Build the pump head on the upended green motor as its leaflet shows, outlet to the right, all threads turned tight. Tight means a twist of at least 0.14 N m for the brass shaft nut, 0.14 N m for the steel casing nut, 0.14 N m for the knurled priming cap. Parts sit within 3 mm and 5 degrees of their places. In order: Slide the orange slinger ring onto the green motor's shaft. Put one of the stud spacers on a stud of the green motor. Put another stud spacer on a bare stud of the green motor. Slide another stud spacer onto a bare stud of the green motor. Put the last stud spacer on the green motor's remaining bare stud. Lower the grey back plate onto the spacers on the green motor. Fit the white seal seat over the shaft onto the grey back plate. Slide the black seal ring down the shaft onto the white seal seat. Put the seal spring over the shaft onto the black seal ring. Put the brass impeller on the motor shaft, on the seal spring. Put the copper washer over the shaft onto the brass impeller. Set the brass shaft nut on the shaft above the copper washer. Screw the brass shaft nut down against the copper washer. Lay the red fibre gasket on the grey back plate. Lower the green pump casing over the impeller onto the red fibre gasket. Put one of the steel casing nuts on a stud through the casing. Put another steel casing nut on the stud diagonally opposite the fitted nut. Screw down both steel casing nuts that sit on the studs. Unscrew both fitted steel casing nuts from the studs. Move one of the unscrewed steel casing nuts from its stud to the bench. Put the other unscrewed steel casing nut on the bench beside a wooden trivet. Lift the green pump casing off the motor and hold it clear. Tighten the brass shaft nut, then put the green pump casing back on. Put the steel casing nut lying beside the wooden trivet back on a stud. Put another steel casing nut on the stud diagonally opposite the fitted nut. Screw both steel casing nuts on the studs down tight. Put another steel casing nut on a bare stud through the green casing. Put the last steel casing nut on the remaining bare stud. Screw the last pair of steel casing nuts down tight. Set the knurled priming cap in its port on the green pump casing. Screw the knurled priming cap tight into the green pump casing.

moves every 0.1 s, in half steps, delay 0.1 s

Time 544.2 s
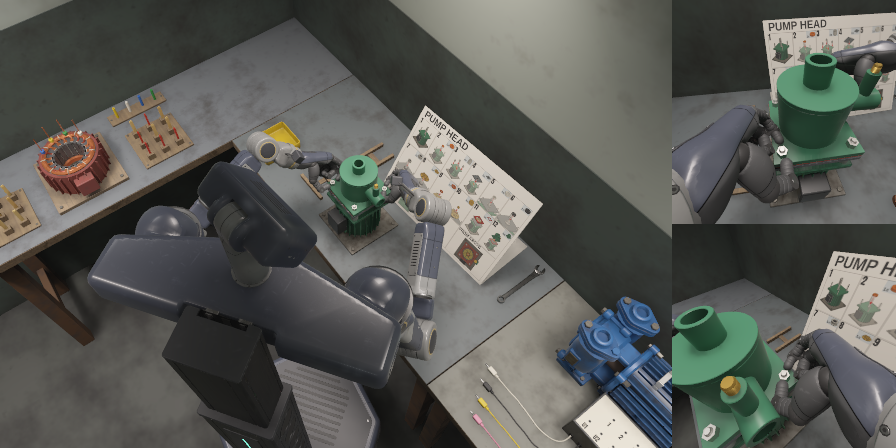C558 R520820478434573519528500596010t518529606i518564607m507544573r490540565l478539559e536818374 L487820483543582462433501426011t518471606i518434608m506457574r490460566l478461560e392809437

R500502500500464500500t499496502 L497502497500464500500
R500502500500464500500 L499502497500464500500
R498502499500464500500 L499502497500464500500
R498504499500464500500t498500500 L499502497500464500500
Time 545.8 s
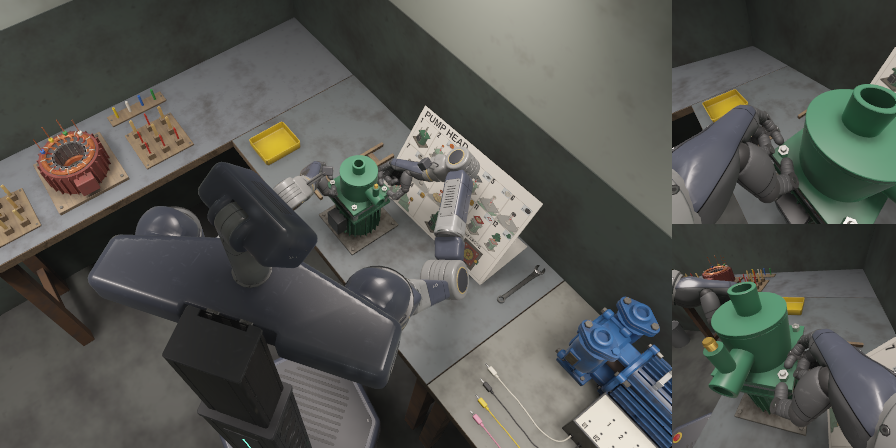C558 R521820477441573465448499586011t517529606i518565608m507543574r490540566l478539560e551798400 L487820484556582514523501403010t518471606i517435608m506457574r490460566l478461560e403820421

Lt499497500i500504500
Rt500500499 Lt500495500i501505500
Li501505500
Rt501500500 Li501505500
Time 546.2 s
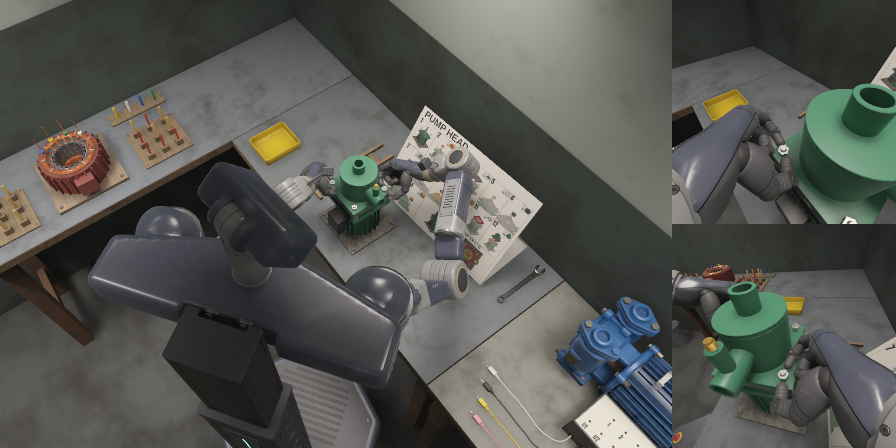C558 R521820477441573465448499586011t517529606i518565608m507543574r490540566l478539560e551798400 L487820484556582514523501403005t518468606i518439608m506457574r490460566l478461560e404820421

Ri499500500 Li500501500
Lt499499500
Lt500494496i501509495m500500499r500499498l501500499
Lt501484490i503518489m500500497r500500497l501500497
Lt503478485i506524483m500500497r500500497
R499502497498504499500 Li505523483m500500497r500500497l501500497
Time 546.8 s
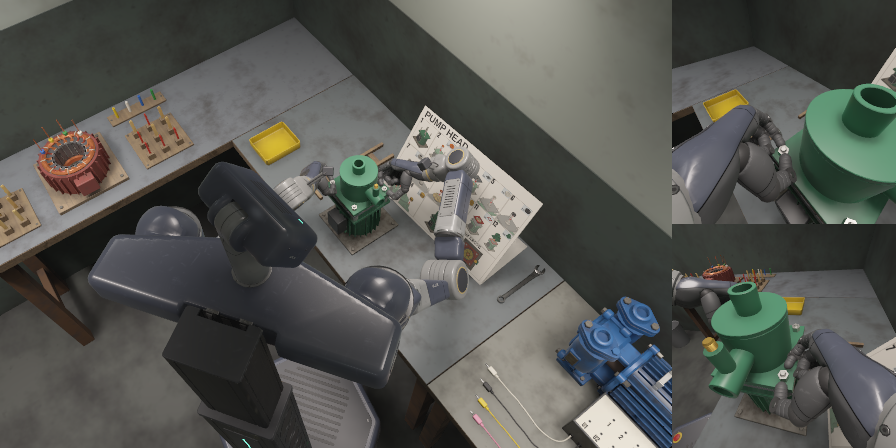C558 R521820477441573465448499586010t518529606i517565608m507543574r490540566l478539560e551798400 L487820484556582514523501403001t518465606i519441607m506457572r490460565l479461559e403820421

R499502497498506499500 L501500498498502499500t503476484i505525482m500500497r500500497
R499502497500508500500 L501500498498512499500m500500497r500500497l500500498
R499502497500508500500 L501500498500524500500t503476483m500500497r500500497l500500498
R499502497498508499500 L501502498500530500500e481496499
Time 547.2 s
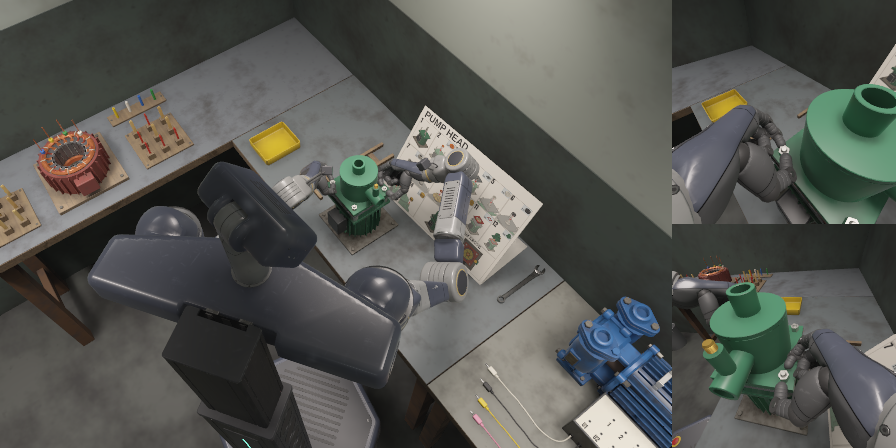C558 R520820477440573467451499587010t518529606i517565608m507543574r490540566l478539560e551800399 L487820484557582511519500402001t519465606i519441608m506457568r491460561l479461555e403820421

R501502498498508499500 L501502498500530500500t502476482m500500497r500499497l500499498
R501502498500510500500 L501500498500530500500
R501502498500510500500i499501500 L501500498500530500500
R502502496500508500500 L501502498500530500500m500499498r499499499l500499498
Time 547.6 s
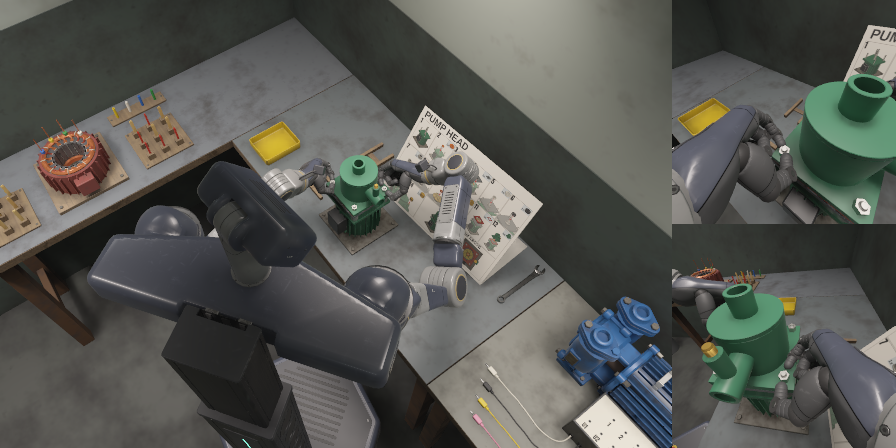C558 R520820478438573471457500590010t518529606i517565608m507543574r490540566l478539560e550801396 L487820484558582499497501400001t519465607i519441608m506457565r491459558l479460553e399819421

R502502496500508500500 L502502496500530500500
R501502498498508499500 L503502497500530500500
R501502498498508499500 L503502497497528501500m500499499r500499499e482484529
L502502496497518501500
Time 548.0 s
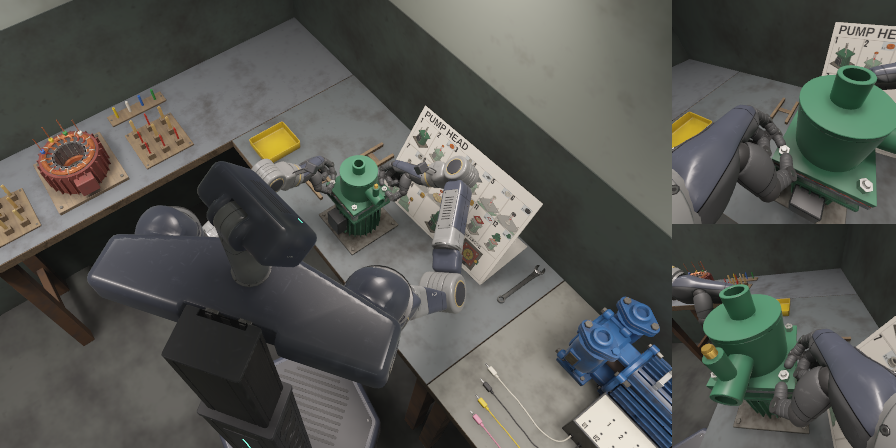C558 R520820478437573474462500593010t518529606i518565607m507543574r490540566l478539560e550804394 L487820484556582485472501404001t519465607i518441608m506456563r490458557l478459551e395817426

hold
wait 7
Ri499500501
hold
hold
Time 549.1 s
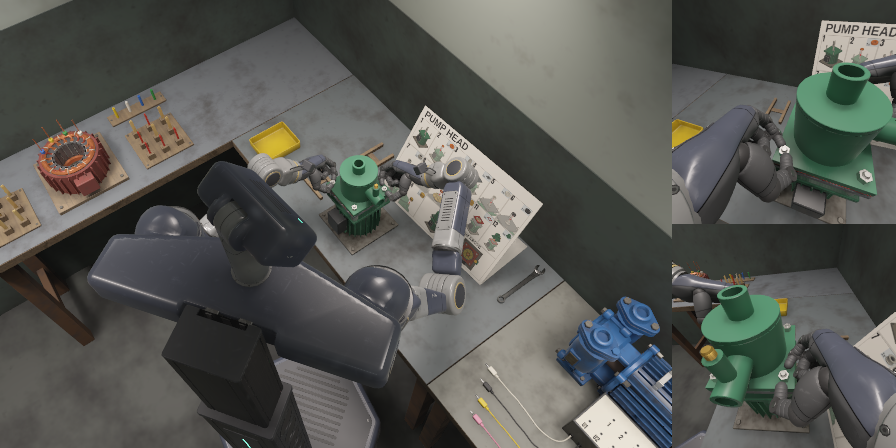C558 R520820478436573475464500593010t518529606i517565608m507543574r490540566l478539560e550804393 L487820484555582482468501405001t519465607i518441608m506455562r490458556l478459551e394816426

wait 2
L502502496500508500500
L503502497500516500500
L503502497499520502500
L503502497499520502500
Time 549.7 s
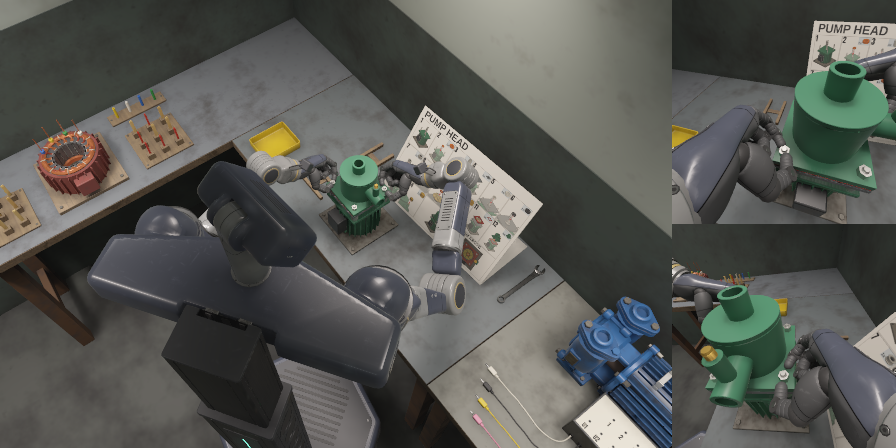C558 R520820478436573475464500593010t518529606i517565608m507543574r490540566l478539560e550804393 L487820484553582478461501408001t519465607i518441608m506455562r490458556l478459551e393815428

L503502497498520499500
L502502496498520499500
L502502496499520502500
L503500497499520502500
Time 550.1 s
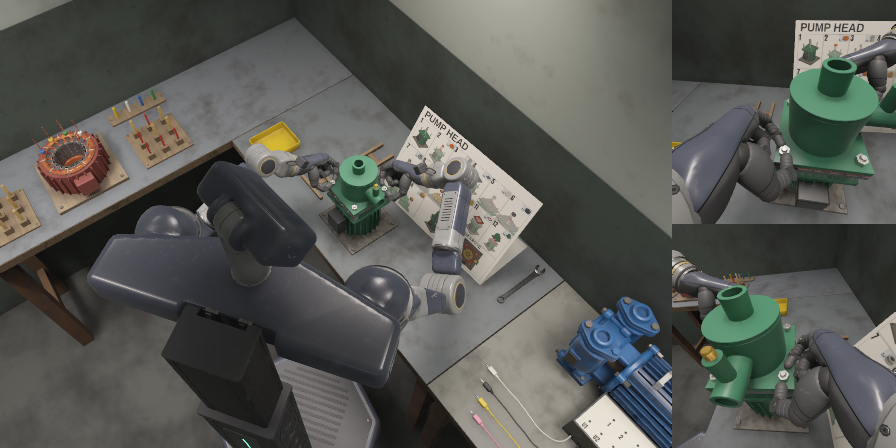C558 R520820478436573475464500593010t518529606i517565608m507543574r490540566l478539560e550804393 L487820484550582470447501415001t519465607i518441608m506455562r490458556l478459551e392813431

R499502497500498500500 L502500494499514502500
R501502498499494502500 L502502494500510500500
R501502498497490501500 L502502494499508502500
R499502497497490501500t500504500i500496500 L502500494499508502500
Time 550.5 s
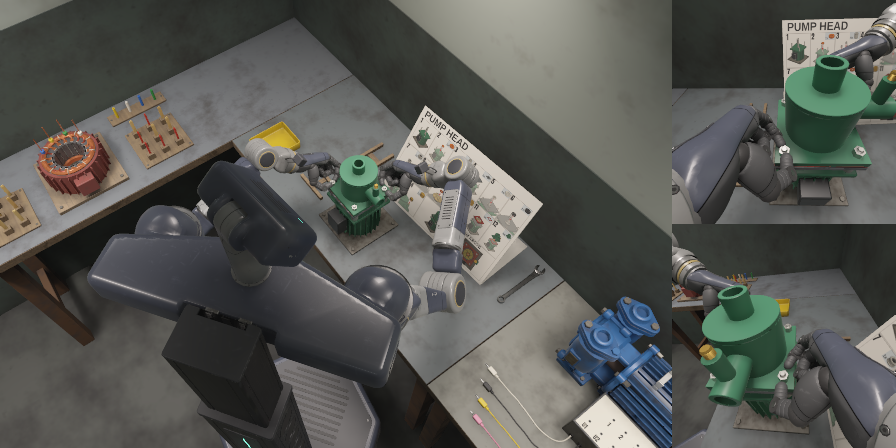C558 R521820478437573473461499592010t518529606i517565608m507543574r490540566l478539560e550803394 L487820484546582466439501420001t519465607i518441608m506455562r490458556l478459551e391811435

Rt500505500i501495500 L502502494499508502500
Ri501495500 L502502494498508499500
Rt500501500i501495500 L502502494499508502500
Rt499497500i500495500 L502500494499506502500
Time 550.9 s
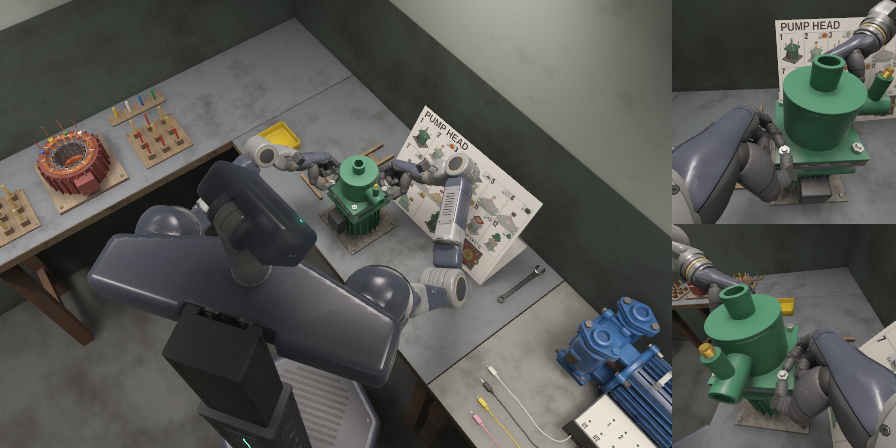C558 R521820478437572471458500591004t518533606i519559608m507543574r490540566l478539560e550802396 L487820484544582463434501424001t519465607i518441608m506455562r490458556l478459551e391810437

R499502497500502500500t500502498i500496498 L502502494499506502500
Rt501513493i502488492m500500497r500500498l501500498 L502502494500508500500e498490514
R502502496500502500500t503523487i505481485r500500497 L502502494499508502500
R502502496500504500500t503524485i505478483m500500497r500500497l501500497 L502502494499508502500
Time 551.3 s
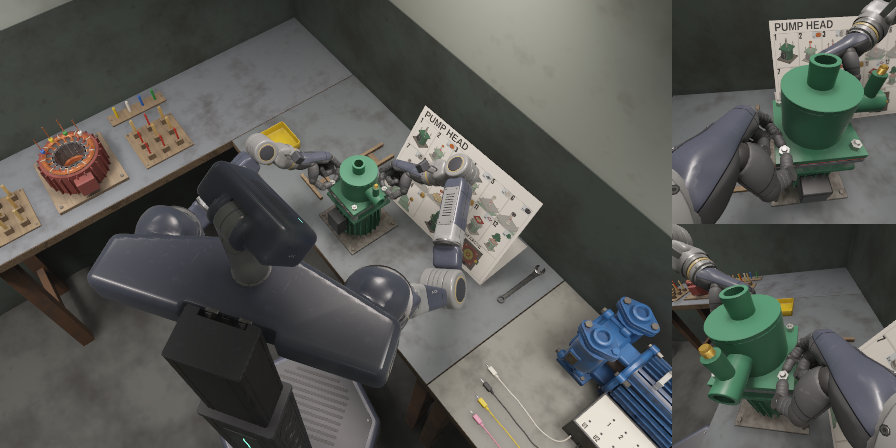C558 R520820478437572471458500591003t518533606i518558608m507544572r490540565l479539559e550802396 L487820483542582462431502427001t519465607i518441608m506455562r490458556l478459551e391809438

Rt504526484i506475482m500500497r500500497 L502502494499508502500
R499502497498504499500i506475481m500500497r500500497l501500498 L502500494499506502500
R499502497m500500497r500500497l501501498 L502502494499506502500
R499504497500504500500t504525482m500500497r500500497l500500498 L502502494498508499500
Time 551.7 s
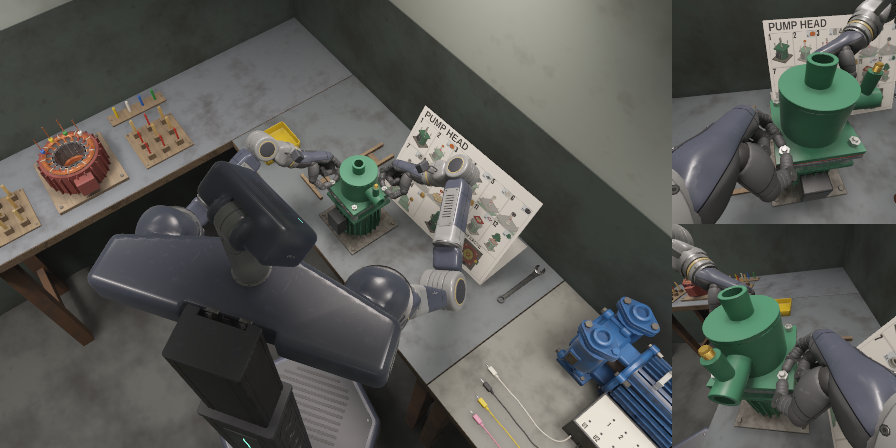C558 R521820478436572472460500592003t518534607i519558609m507544569r490540561l479539556e550802395 L487820483540582460428501431001t519465607i518442608m506455562r490458556l478459551e391807440

Rm500500497l500500498
R499502497500504500500m500500497r500501497l500500498 L502500494499502502500
R499502497500504500500
R499504497500504500500m500501498l500501498
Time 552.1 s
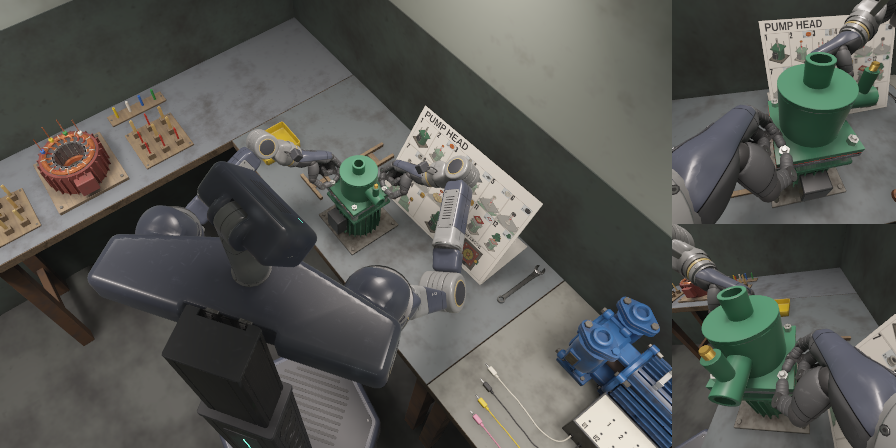C558 R521820478436572474462500593003t518534607i518559609m507544565r490541558l479540553e550803394 L487820483539582458426501433001t519465607i518442608m506455562r490458556l478459551e391807441

R499504497498504499500
R499504497498504499500i506475480r500501499l500501499
R499504497500504500500
R499504497500504500500
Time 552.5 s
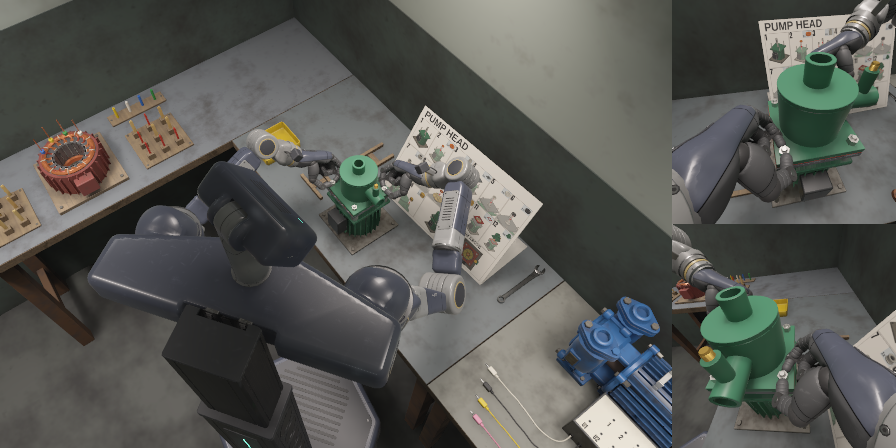C558 R521820478435572475464500593003t518534607i518559609m507545563r490542556l478541551e550804394 L487820483539582458426501433001t519465607i518441608m506455562r490458556l478459551e391807441

Rr499501499l500501500
hold
hold
R499504497498504499500 Lt500486492i503514492
Re503500493 Lt500499500i500501500
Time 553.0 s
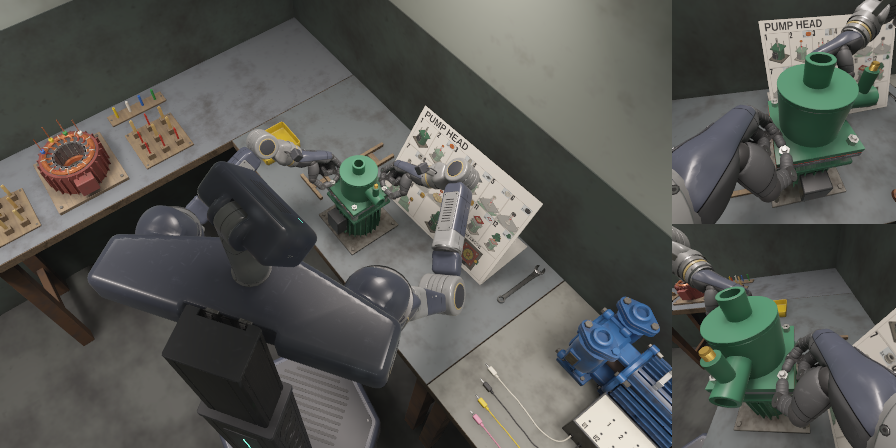C558 R521820478435572476465499594003t518534607i518559609m507545563r489543556l478542551e550804393 L487820483539582458426501433001t519465607i518441608m506455562r490458556l478459551e391807441

R499504497500504500500 Lt500502500i500499500
R499504497500504500500 Lt501503500i500497500
R499504497498506499500 Lt501504500i500496500
Lt500505500i500494500m500501503r500501502l500501501
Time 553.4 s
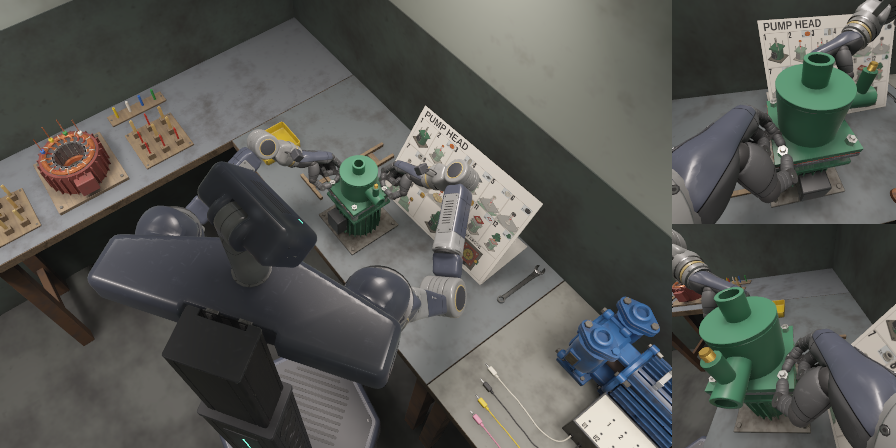C558 R521820478434572478467499594003t517534606i518559609m507545563r489543556l478542551e550804392 L487820483539582458426501433005t519467607i518439608m506455562r490458556l478459551e391807441

R499504497500504500500 Lt499504500i499494500m500501506r500503503l500502505
R499504497500504500500 L500500500500498500500t498502500m500500506r500501506l500501504
R499504497498504499500 L498502499500484500500m500500506r500500504
R499504497498504499500 L496502498500470500500m500500505r500500503l501500502
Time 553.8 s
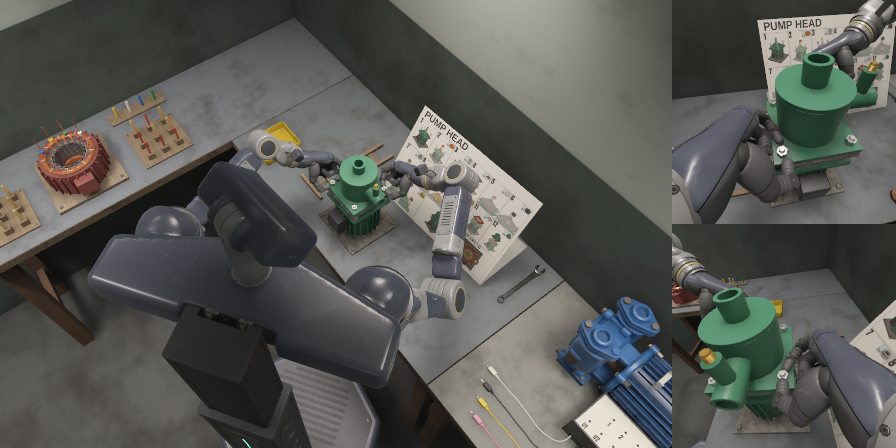C558 R521820478434572479469499595003t517534606i518559609m507545563r489543556l478542551e550805391 L487820483540582458427501432011t518471607i518434608m506456569r490460561l478460555e391807441

R499504497500506500500 L497502497500464500500m500501504r500500502
L500502496499464502500t499500500r500500502l500500502
R499504497498504499500 L499502497499464502500m500500502r500500502l500500502
R498504499498504499500 L499502497500462500500t500498499i500501499m500500501r500500502l500500503
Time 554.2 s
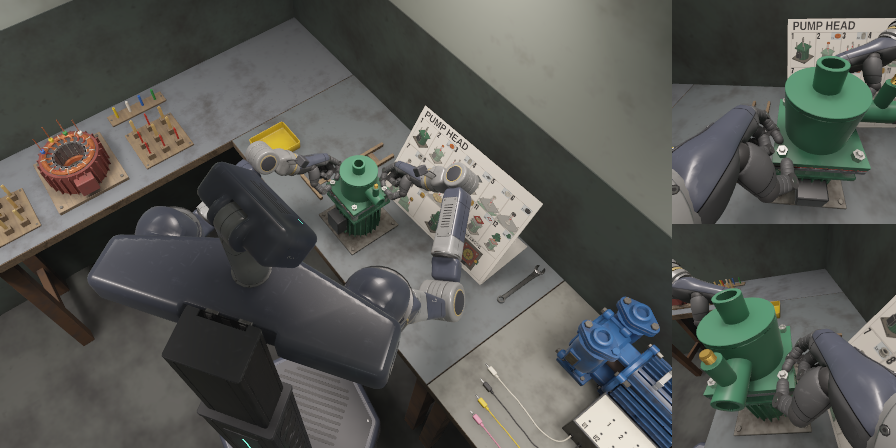C558 R521820478433572481472499596003t517534606i518559609m507545563r489543556l478542551e549806390 L487820483549582470447500415011t517471606i517433608m506457573r490460564l478460557e391812434

L499502497500462500500t500496498i500504498m500500498r500499500l501500500
R498504499500504500500 L499502497500464500500t501493498i501507498m500500497r500500497l501500497
R498504499498506499500 L499500497500464500500i501506498m500500497r500500497l501500497e513514477
L499500497500464500500t500505502i500498502m500500502r500500502l500500502
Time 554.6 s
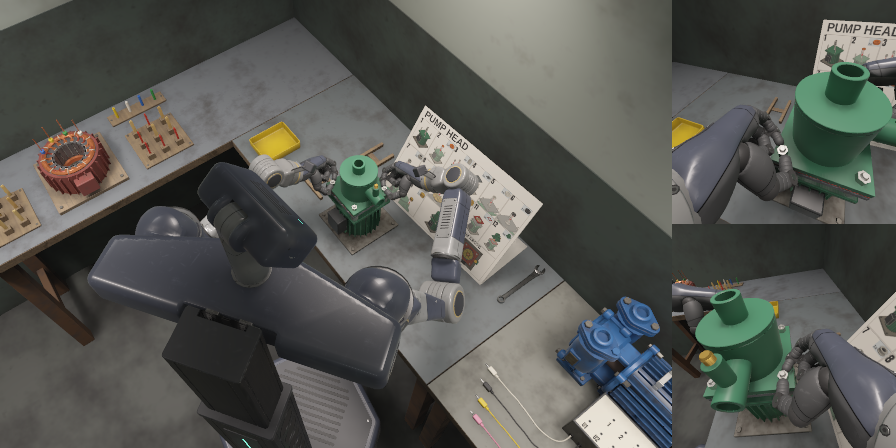C558 R521820478433572482474499596003t517534606i518559609m507545563r489543556l478542551e549806390 L487821483555582485473500404004t518466605i518438606m506457571r490460563l479460557e394816426

R498504499500504500500 L499500497500464500500t499507502i499496502m500500502r500500502
R498504499500504500500 L500500496500464500500t499507502i499496502m500500502r500500502l500500502
R498504499498506499500 L500500496500464500500t499505502m500500501r500500502l500500501
L499502497500464500500
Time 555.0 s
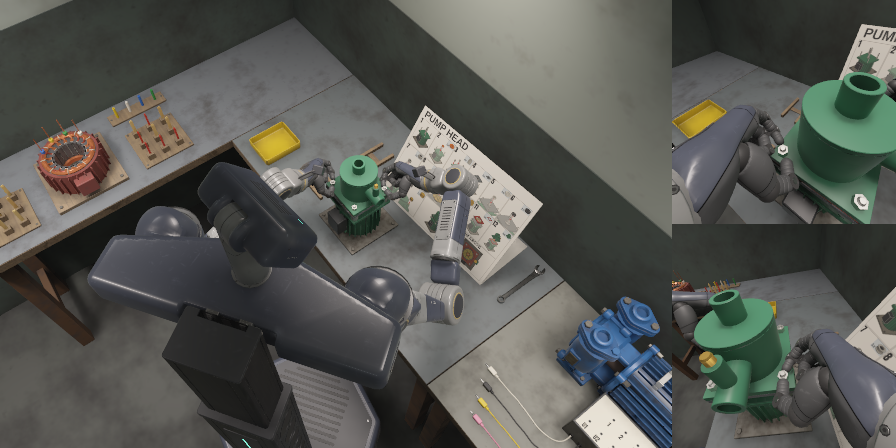C558 R521820478432572483476500597003t517534606i518559609m507545563r489543556l478542551e549807389 L487820483558582500500501400011t518472606i517435608m506457573r490460565l479461559e398819422

R498504499500504500500 L501502498500464500500
R498504499500504500500 L501502498499466502500t500498500i501504500
L501502498499478502500t500495500i501505500
R498504499498506499500 Li501505500
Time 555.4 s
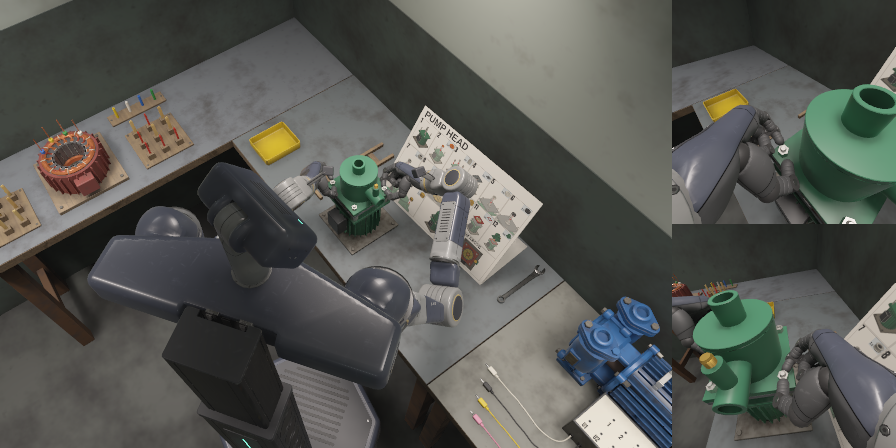C558 R521820478432572485478499598003t517534606i518559609m507545563r489543556l478542551e548808388 L487820484556582514525500403010t518472607i518436608m506457574r490460566l479461560e403820422

Lt499496500i500505500
R498504499501504498500 L498502499500502500500t499498500i499500500
R498504499501504498500 L498502499500512500500t500498500
R498504499498506499500 L498502499500522500500t500497500e483500495
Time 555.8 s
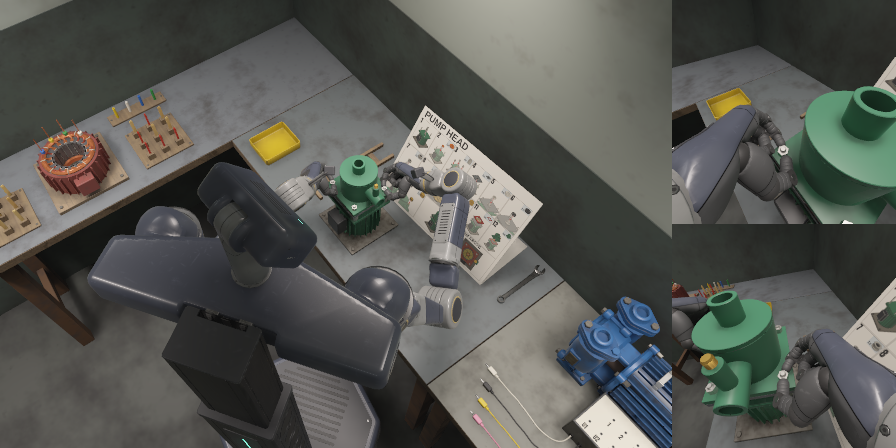C558 R521820478432572487480499598003t517534606i518559609m507545563r489543556l478542551e548808387 L487820484556582515525500403004t518467607i518439608m506457574r490460566l479461560e404820423

L498502499500528500500t499497500
R498504499500504500500t505524483i506474478 L500502500500530500500t499497500
R498504499500504500500 L499502502500528500500t500497498i501505498r500500499
R498504499498504499500 L499502502500528500500t501487492i503514492m500500498r500500497l500500498
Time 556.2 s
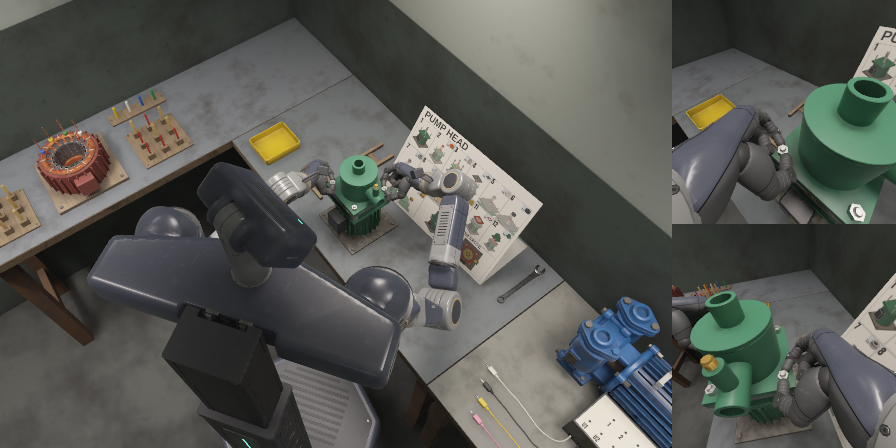C558 R521820478431572488483499598003t516534606i519559609m507545563r489543556l478542551e547809387 L487820484557582503505500400002t518465607i518439608m506457574r490460566l479461560e400819422

L499500502500528500500t502479485i505521486m500500497
L500500500500530500500t503476483i505523484m500500497r500500497l501500497
R498504499500502500500 L500500500501530498500t502477484i505522485m500500497r500500497e478488517
L500500500501526498500t501481487i504519489m500500497r500500497l501499498
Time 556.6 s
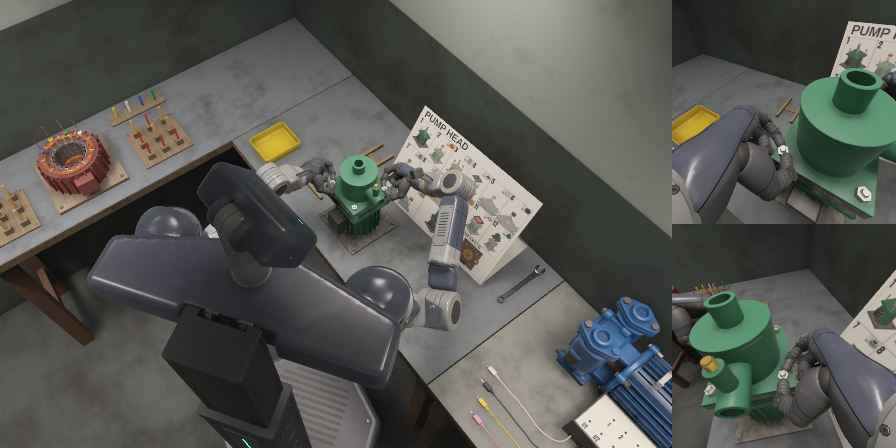C558 R521820478431572489484500599003t516534606i519559609m507545563r489543556l478542551e547809386 L487820484557582491484500401001t520464607i518440607m506457571r490460563l479461557e397818423

L501500498500516500500t499485490i503515492m500500497r500500497l500500498
Lt498489493i502511495m500500497r500500497l500500498
Lt498487492i502513494m500500497l500500498
Lt499484490i503515492m500500497r500499497l500499498
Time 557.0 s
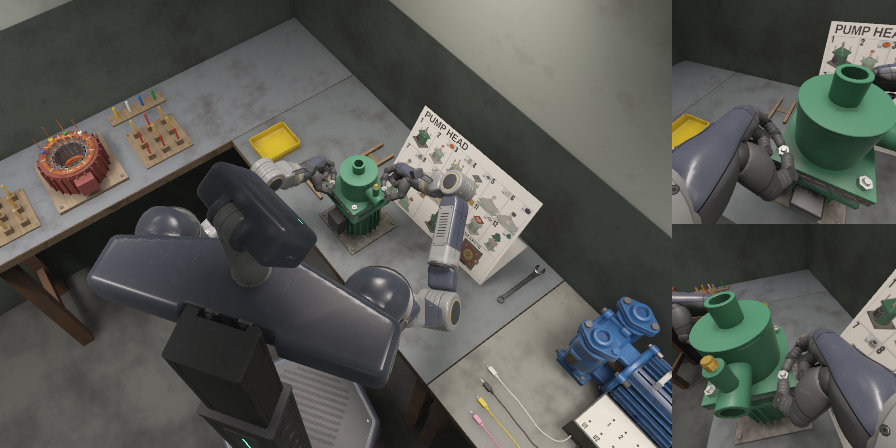C558 R521820478431572489484500599003t516534606i519559609m507545563r489543556l478542551e547809386 L487820484556582487475501403001t520465607i518440607m507457567r491460559l479460554e394817425

Rt504519489i504479484 Lt500480486i504518488m500500497l500499498
Rt501507497i501492496 L501500498498502499500t500478484i504520486m500499498r499499498l500499498
Rt500499500i500501500 L503500499498504499500t501476482i505522484r499499499
Rt500498500i500502500 Lt501475481i505523484m500499499l500499499
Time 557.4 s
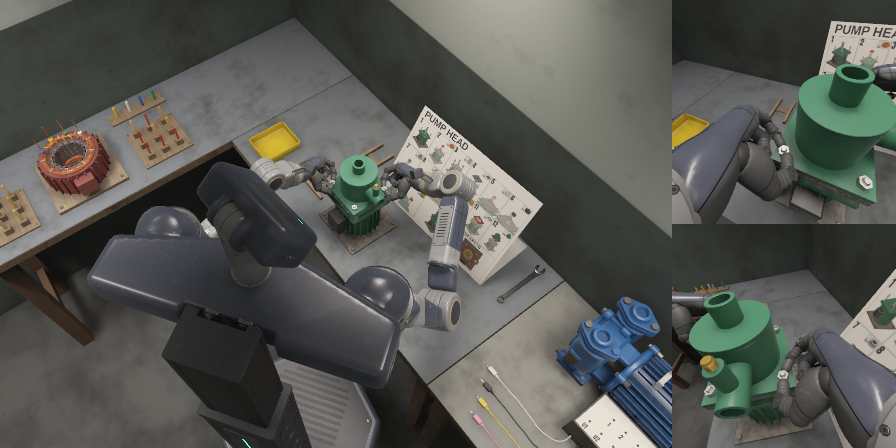C558 R521820478431572489484500599003t516534606i519559609m507545563r489543556l478542551e547809386 L487821484556582486474501403001t520465607i519440607m507456563r490459556l478459551e394817425

Rt500496501i500504500 L503500497500504500500r500498499
Rt500495501i500505500
Rt500493501i499507499m500499505r500499504l501498503 L502500496497504501500
Rm500500506l500499503 L502500496497504501500
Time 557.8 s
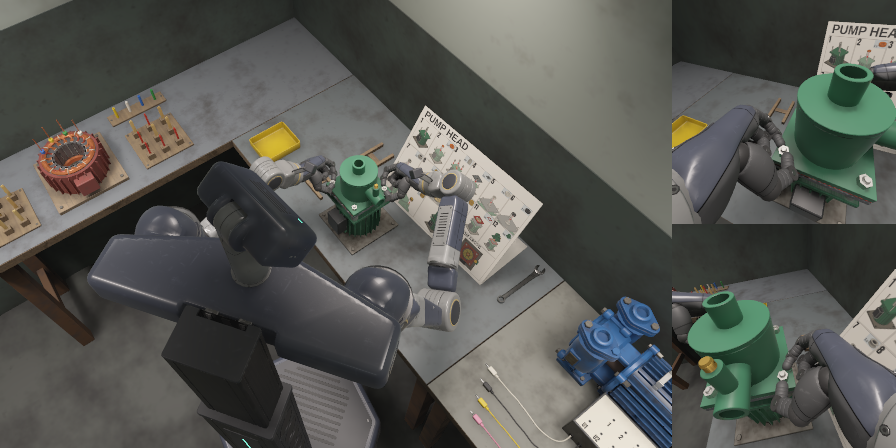C558 R520820478431572489484500599009t517530606i519563609m507545563r489543556l478542551e547809386 L487821484556582485473501404001t521464607i518441607m507455563r490457556l478458551e394817426

R499502497500498500500t500496500i498504499m500500506r500498507l500499504 L502500496498504499500
R498502499500484500500t500499500i499501499m499500507r500499507l501498506 L502500496498504499500
R498502499500470500500t500504499i500496499m500499504r500499505 L502500496500506500500
R497502501500464500500t501510497i502490497m500500499r500500499l501500501
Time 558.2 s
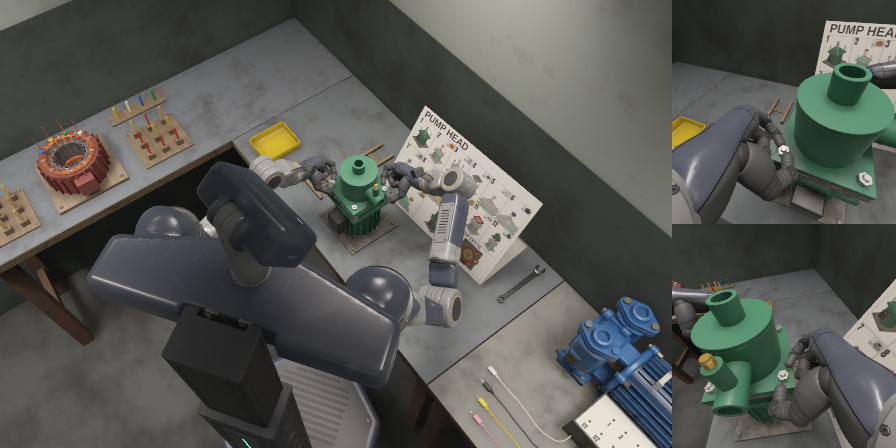C558 R520820478432572484476500597014t518526606i517567607m506544573r490540565l478539558e548808388 L487821484555582484471501404001t521464607i518440607m507455563r490457556l478458551e394816426

R498502499500466500500t501516494i503485494m500500497l501500497 L502500496498504499500
R498500499500478500500t502522489i504481489m500500497r500500497 L502500496497504501500
Rt502522488i503482489m500500497r500500497l501501498 L502500496497504501500
Rt501521489i503482490m500500497l501501498 L502500496498504499500
